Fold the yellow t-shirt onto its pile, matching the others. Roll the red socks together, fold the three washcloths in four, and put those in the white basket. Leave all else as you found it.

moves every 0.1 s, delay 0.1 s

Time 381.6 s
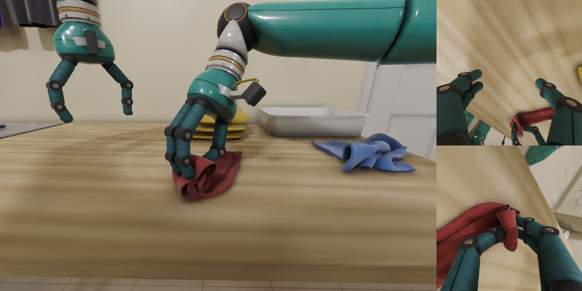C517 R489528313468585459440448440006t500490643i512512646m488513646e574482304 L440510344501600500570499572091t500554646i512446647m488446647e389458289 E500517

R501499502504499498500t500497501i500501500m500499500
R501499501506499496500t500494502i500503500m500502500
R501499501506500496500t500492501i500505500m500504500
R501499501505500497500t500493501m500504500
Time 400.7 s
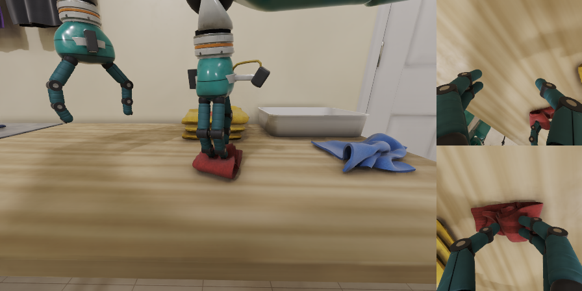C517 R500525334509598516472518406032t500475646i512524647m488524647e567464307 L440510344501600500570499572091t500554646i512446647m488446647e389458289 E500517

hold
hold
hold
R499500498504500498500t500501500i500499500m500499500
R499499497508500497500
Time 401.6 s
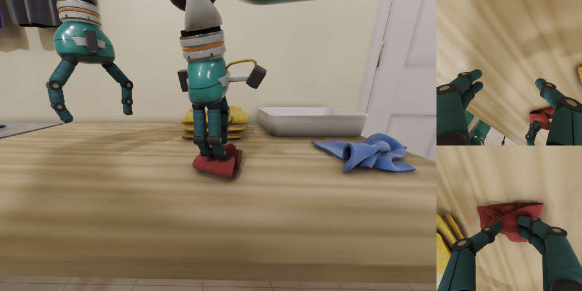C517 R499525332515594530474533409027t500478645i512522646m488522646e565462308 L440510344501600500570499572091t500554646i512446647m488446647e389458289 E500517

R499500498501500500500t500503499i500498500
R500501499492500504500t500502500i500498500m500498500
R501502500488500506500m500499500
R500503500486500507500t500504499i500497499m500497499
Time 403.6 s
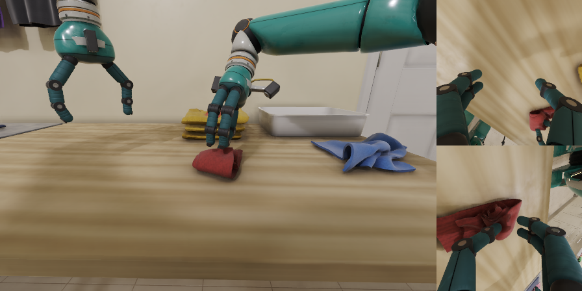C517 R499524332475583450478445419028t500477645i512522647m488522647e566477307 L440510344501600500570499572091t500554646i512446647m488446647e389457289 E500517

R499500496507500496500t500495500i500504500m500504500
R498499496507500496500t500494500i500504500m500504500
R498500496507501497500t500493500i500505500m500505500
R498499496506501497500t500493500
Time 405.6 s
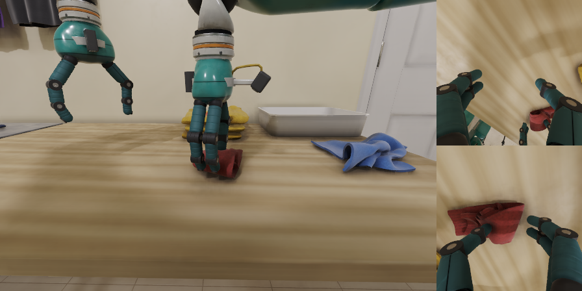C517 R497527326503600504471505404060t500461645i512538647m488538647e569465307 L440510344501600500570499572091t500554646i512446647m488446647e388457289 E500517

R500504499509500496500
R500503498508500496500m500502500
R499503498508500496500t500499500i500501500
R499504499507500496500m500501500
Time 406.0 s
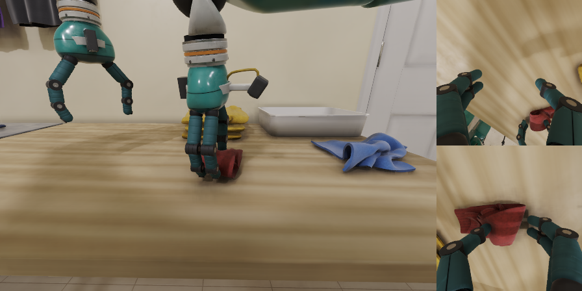C517 R498529326509598518471519406061t500460645i512538647m488539647e567464307 L440510344501600500570499572091t500554646i512446647m488446647e388457289 E500517

R500502500504500497500
R500500500502500499500
R500500500
hold
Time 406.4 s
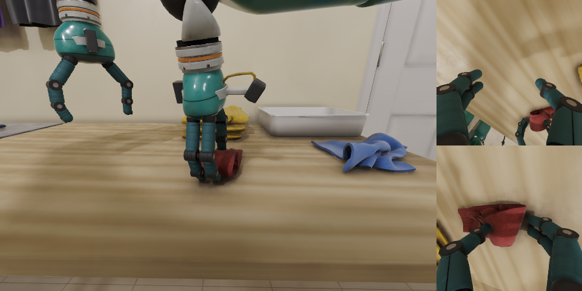C517 R497529326512597523472526407062t500460645i512539647m488539647e565464308 L440510344501600500570499572091t500554646i512446647m488446647e389457289 E500517

Rt500501500i500499500m500499500
R500500501t500504500i500497500m500497500
R501500502500501500500t500502500i500498500
R501500502501501500500t500503500i500497500
R501500502m500498500
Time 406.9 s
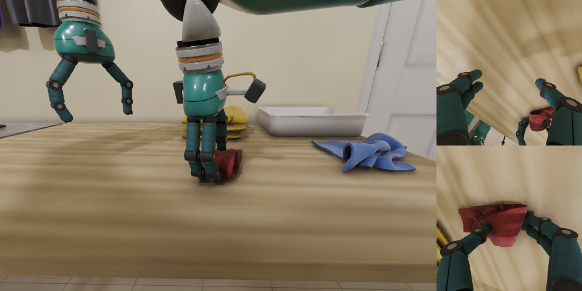C517 R498529326512597523472526408058t500462645i512537647m488537647e565464308 L440510344501600500570499572091t500554646i512446647m488446647e389457289 E500517

R501500502501500499500t500503500i500497500m500498500
R501501503501501499500m500497500
R500501503t500503500i500497500
R500500502502500500500t500506499i500495499m500495499
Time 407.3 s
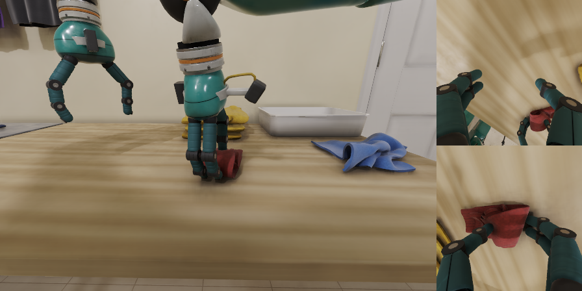C517 R498530327513596525471528408054t500464645i512535647m488535647e565464308 L440510344501600500570499572091t500554646i512446647m488446647e389457289 E500517

R501500502502500499500t500510499i500492499m500493499
R501500502501501499500m500493499
R500501502501501500500t500508499i500493499m500493499
R500501503502501500500t500504499
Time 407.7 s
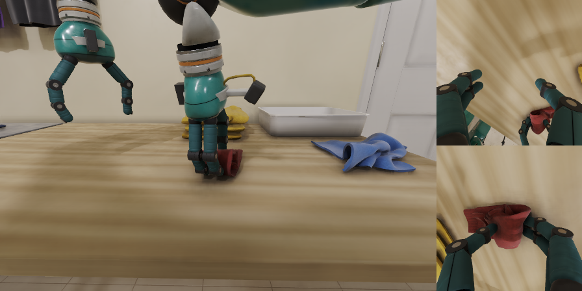C517 R498530328514595527471530409039t500472644i512528646m488529646e564464308 L440510344501600500570499572091t500554646i512446647m488446647e389457289 E500517

R501500503502500499500t500501500i500498500m500498500
R501500502501500499500t500497501i500501501m500501501
R501500502t500495501i500503501m500503501
R501500503498500501500t500497501i500502501m500501501
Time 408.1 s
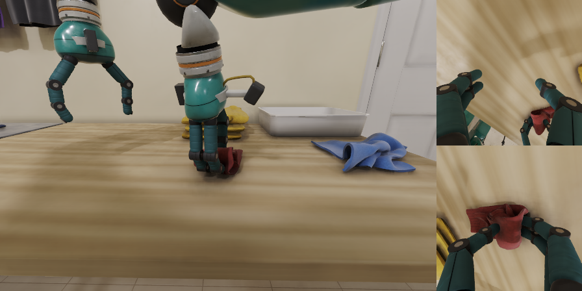C517 R499530329515595529471532410034t500475644i512525646m488526646e564463308 L440510344501600500570499572091t500554646i512446647m488446647e389457289 E500517

R501500504497500502500
R501500504497500502500t500499500
R501500503497500502500t500503500i500497500m500498500
R502500503497500502500t500506499i500494499m500495499
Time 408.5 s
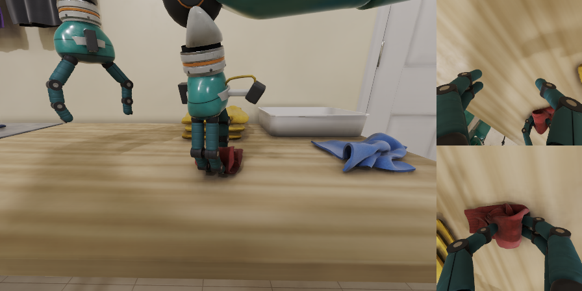C517 R499530331513596525470528409038t500472645i512528647m488527647e565464308 L440510344501600500570499572091t500554646i512446647m488446647e388457289 E500517

R502500504496500502500t500509498i500493498m500493498
R501500504496500502500t500508498i500493498m500493498
R501500503496500502500t500506499i500494499m500494499
R501500503496500502500t500505500
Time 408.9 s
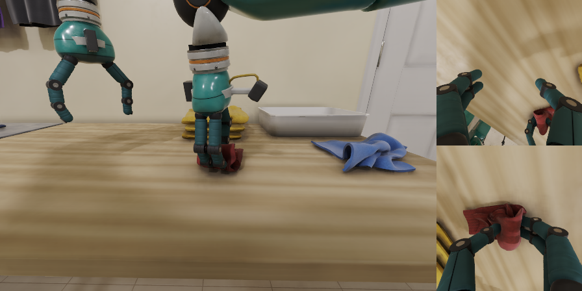C517 R499530332510597520469522408026t500479644i512522645m488522645e567465307 L440510344501600500570499572091t500554646i512446647m488446647e388457289 E500517

R501499503495500503500t500504500i500496500m500496500
R501499503494500503500t500504499i500496500m500496500
R501499503493500503500t500503499
R501499503493500504500t500502500m500498500
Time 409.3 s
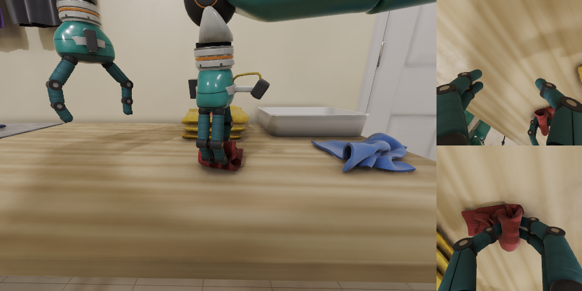C517 R500529333506599512468514406018t500483644i512518645m488518645e568466307 L440510344501600500570499572091t500554646i512446647m488446647e389457289 E500517

R502499503492500504500t500500501i500499500m500500501
R502500503492500504500t500496502i500503501m500503501
R501500503492500504500t500496502m500503502
R501499503491500504500i500502501m500502501
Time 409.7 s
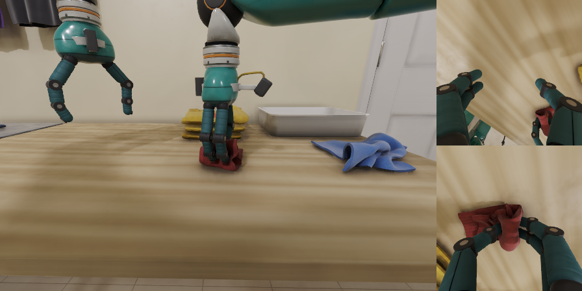C517 R500529334500600499468499405021t500481645i512519646m488519646e570468307 L440510344501600500570499572091t500554646i512446647m488446647e388457289 E500517

R502500503491500505500
R502500503491500505500m500499500
R501500502i500499500
hold
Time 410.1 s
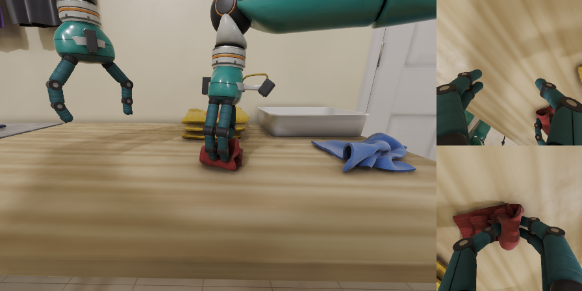C517 R501529335493599487468486406024t500479646i512520647m488520647e570470307 L440510344501600500570499572091t500554646i512446647m488446647e389457289 E500517

hold
Ri500499500
R500500501499500501500t500504500i500495500m500496500
R500499501496499502500t500504499i500497499m500497499
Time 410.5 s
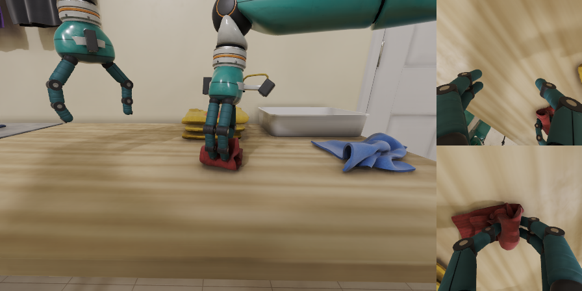C517 R501529335493599486468484406024t500479646i512520647m488520647e570470307 L440510344501600500570499572091t500554646i512446647m488446647e389457289 E500517

R500499501494499503500t500508497i500495498m500494498e498500500
R499499499492501504500t500510496i500492497m500492497
R499499498492502504500i500493498
R499500497491502503500
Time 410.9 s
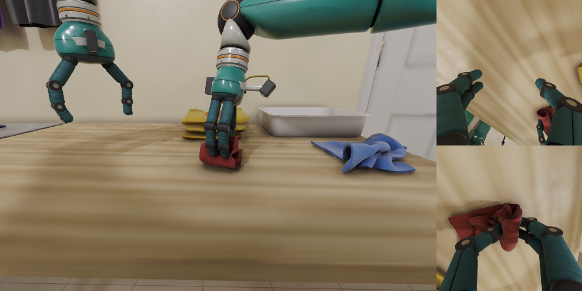C517 R500528335488596476469474409013t500485644i512515646m488515646e569471307 L440510344501600500570499572091t500554646i512446647m488446647e389458289 E500517

R499499498491502503500
R498498498491502504500
R499498497491502504500
R499499497491502503500
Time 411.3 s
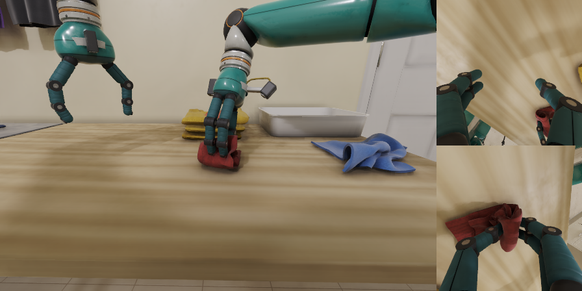C517 R500527334482592464468460414012t500486644i512515646m488514646e568473307 L440510344501600500570499572091t500554646i512446647m488446647e389458289 E500517

R498499497490502503500
R498499497490502504500
R499499497491502504500
R499500498491502503500
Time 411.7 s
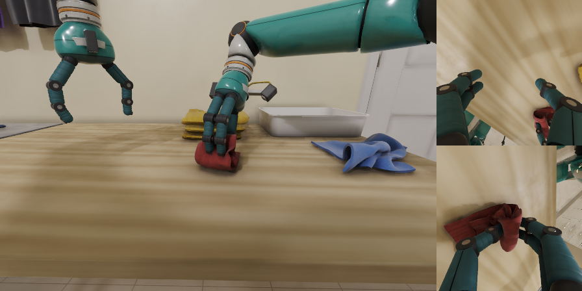C517 R499527332476584452468446422011t500486644i512515646m488514646e565476307 L440510344501600500570499572091t500554646i512446647m488446647e389458289 E500517

R499501498491502503500
R499501498491502503500
R499501498491501503500
R499500498491501503500
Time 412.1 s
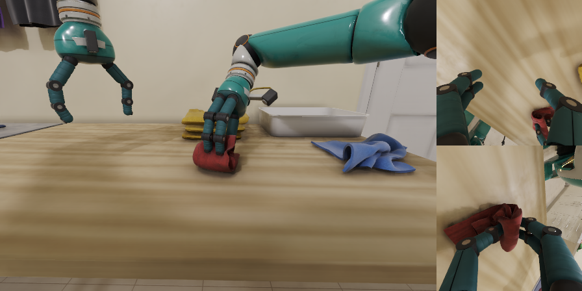C517 R498527331471576442468435431011t500486644i512515646m488514646e563479307 L440510344501600500570499572091t500554646i512446647m488446647e389458289 E500517

R498501497491501503500
R499501498491501502500
R499501497491502502500
R499501498492502503500
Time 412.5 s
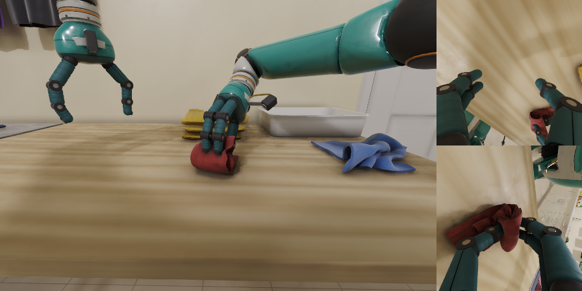C517 R498527330467566432470425442011t500486644i512515646m488514646e557482306 L440510344501600500570499572091t500554646i512446647m488446647e389458289 E500517

R499501498492501503500
R499501499493500502500
R499502500496500501500
R500502500
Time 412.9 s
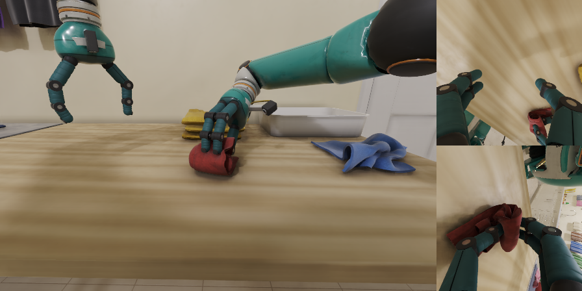C517 R497527329463557426472418451011t500487644i512515646m488514646e552484306 L440510344501600500570499572091t500554646i512446647m488446647e389458289 E500517

hold
hold
hold
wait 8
R500499501504500498500
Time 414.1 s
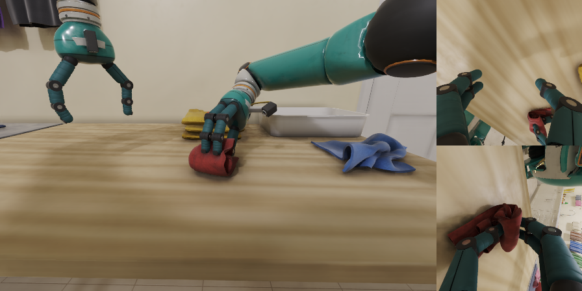C517 R497527329463556426472417451011t500487644i512515646m488514646e551484306 L440510344501600500570499572091t500554646i512446647m488446647e389458289 E500517

R500497501509500496500
R501497501511500496500t500503499i500497499m500497499e522491503
R501498502511499496500t500498501i500501500m500501500
R500498502510499496500t500495502i500503501m500503501
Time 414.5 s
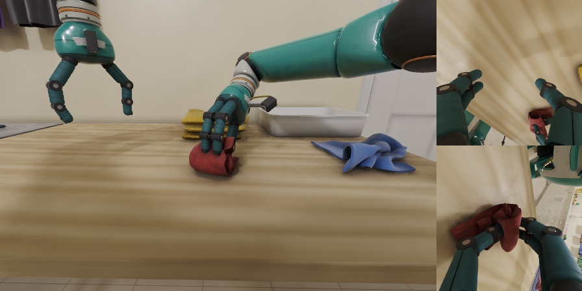C517 R498527329467567434468426441011t500486644i512515646m488514646e559481306 L440510344501600500570499572091t500554646i512446647m488446647e389457289 E500517

R500499502508500497500t500494502i500504501m500505501
R501499502508500497500t500495501i500504501m500504501
R501499502508499497500t500495500i500504500m500504500
R500499502507499497500t500498500i500502500m500502500
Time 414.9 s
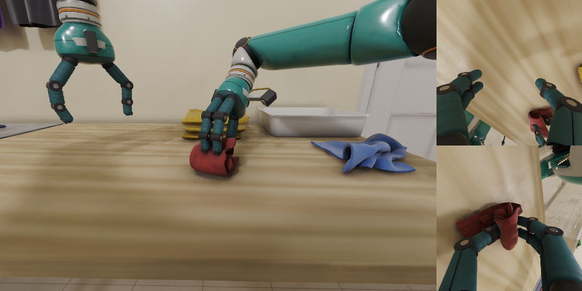C517 R498527330471576442465435432021t500480646i512519647m488519647e562479307 L440510344501600500570499572091t500554646i512446647m488446647e389458289 E500517

R501499502506499497500t500499500
R501498502506499498500
R501499502506499498500t500499500i500501500m500501500
R501499502506499498500
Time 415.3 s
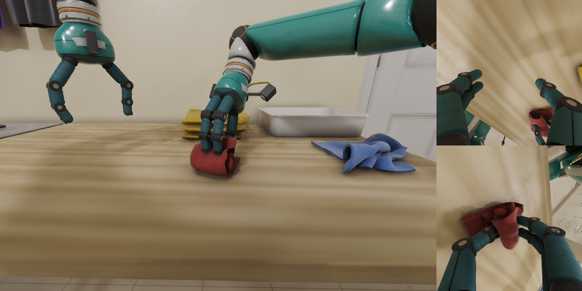C517 R498526332475583450464444425026t500478646i512521647m488521647e564477307 L440510344501600500570499572091t500554646i512446647m488446647e389458289 E500517

R501499503505499498500t500498500i500502500m500502500
R501499503505499498500m500502500
R501499503505499498500
R501499503505499498500
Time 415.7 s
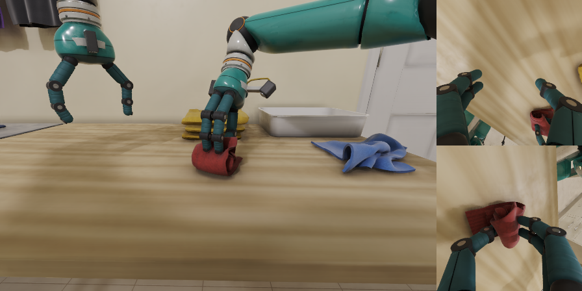C517 R499526333478587456464451421029t500476646i512522647m488522647e566475307 L440510344501600500570499572091t500554646i512446647m488446647e389458289 E500517

R501499502505499498500
R501500502506499498500e505492500
R501500503506499498500
R501499503506499498500
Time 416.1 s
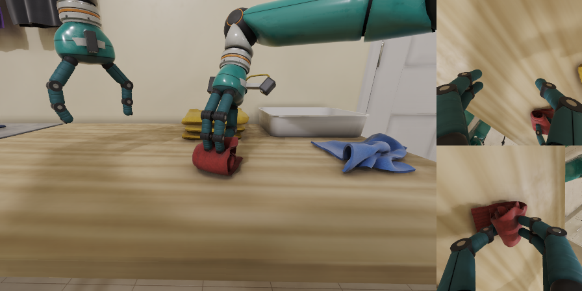C517 R499526334482591464464459416030t500476646i512523647m488523647e567472307 L440510344501600500570499572091t500554646i512446647m488446647e389458289 E500517

R501499503506499498500
R501499503505499498500
R501499503505499497500
R501499502508499496500
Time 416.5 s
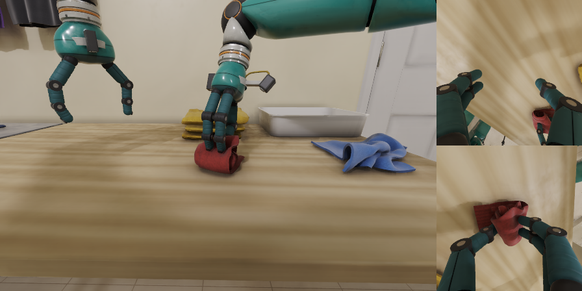C517 R500525336485595471464468412030t500476646i512523647m488523647e568470307 L440510344501600500570499572091t500554646i512446647m488446647e389458289 E500517

R500499501510499495500
R500499500510500495500
R500499500510500495500
R500499500510499495500
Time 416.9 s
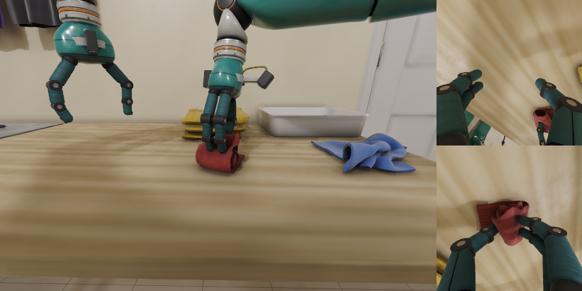C517 R500525337492598484463482409030t500476646i512523647m488523647e569467307 L440510344501600500570499572091t500554646i512446647m488446647e389458289 E500517

R500499500510499495500
R500499500510500495500
R500500500510500495500i500501500
R500500500510500495500
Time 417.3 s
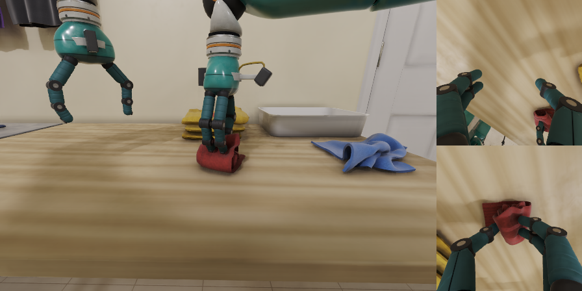C517 R500525337500600499464499407030t500476646i512523647m488523647e569465307 L440510344501600500570499572091t500554646i512446647m488446647e389458289 E500517

R499499500510500495500t500499500m500501500
R500500500510500495500
R500500500509499495500
R500500500506499497500
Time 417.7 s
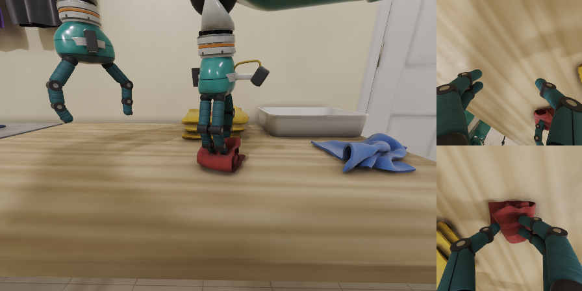C517 R500525337507599515464516408032t500475646i512524647m488524647e568462307 L440510344501600500570499572091t500554646i512446647m488446647e389458289 E500517

R500500500502500499500
hold
hold
R500499500m500499500
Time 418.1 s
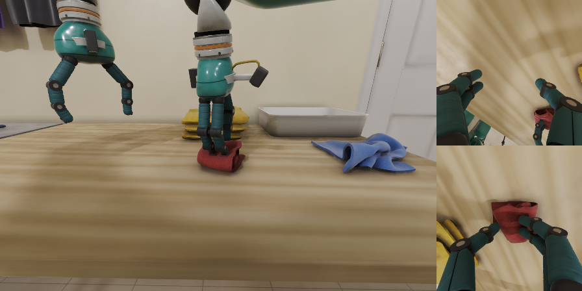C517 R501524338510598520465522409032t500475646i512524647m488524647e567461307 L440510344501600500570499572091t500554646i512446647m488446647e389458289 E500517

Ri500500499e499496500
R500498501499500500500
R500496501498500501500
R500494502497500501500
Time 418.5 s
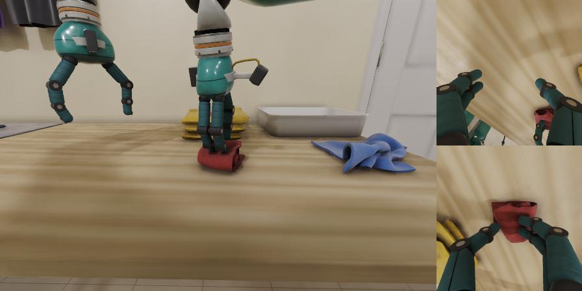C517 R501524338510598519465521409032t500475646i512524646m488523647e567460307 L440510344501600500570499572091t500554646i512446647m488446647e389458289 E500517

R501494502497500501500
R501493501498500502500
R501493501498500502500
R500493500497500501500
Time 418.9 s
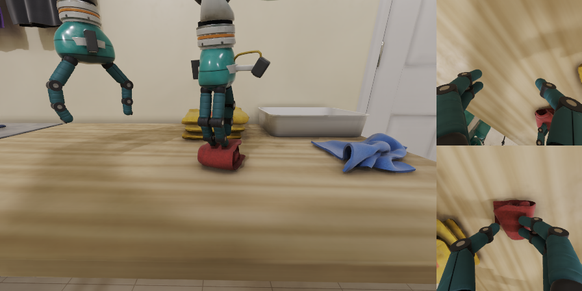C517 R501521338507599515465517408032t500475646i512524646m488523647e568460307 L440510344501600500570499572091t500554646i512446647m488446647e389458289 E500517

R500493500
R500492500498500501500
R501492500498500501500
R501492500498500501500
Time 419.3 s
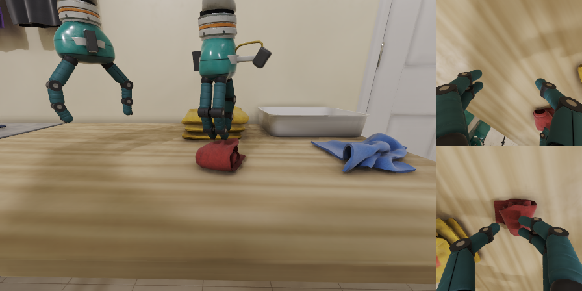C517 R501518338506599511465513407032t500475646i512524646m488523647e568458307 L440510344501600500570499572091t500554646i512446647m488446647e389458289 E500517

R501493500498500501500
R501492500498500501500
R501491501498500501500
R501491500498500501500
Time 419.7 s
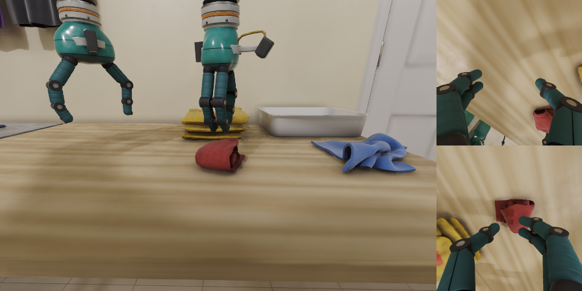C517 R501514338504600509464510407032t500475646i512524646m488523647e569457307 L440510344501600500570499572091t500554646i512446647m488446647e389458289 E500517

R501492500498500501500
R501493500498500501500
R500494500498500501500
R500495500
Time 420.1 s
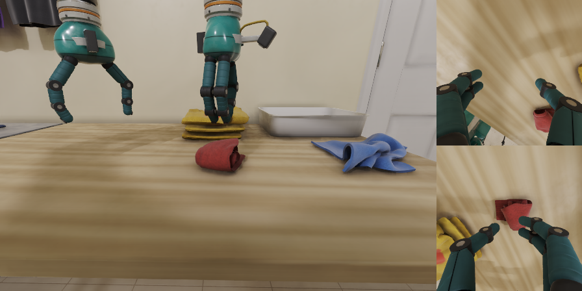C517 R502510338503600505464506407032t500475646i512524646m488523647e569456307 L440510344501600500570499572091t500554646i512446647m488446647e389458289 E500517

R500497500
hold
R500499500
hold
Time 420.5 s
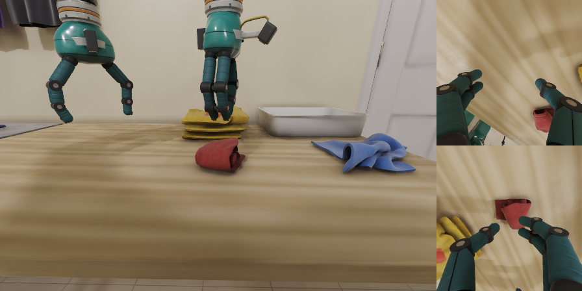C517 R502510338502600505464505407032t500475646i512524646m488523647e569456306 L440510344501600500570499572091t500554646i512446647m488446647e389458289 E500517

hold
R500498499499499500500m500501500 L501498499500499500500t500499500
R500495497499498500500t500497500i500503501m500503500 L503495497500497500500t500500499i500501500m500501500
R500489495499497500500 L506491495500495500500
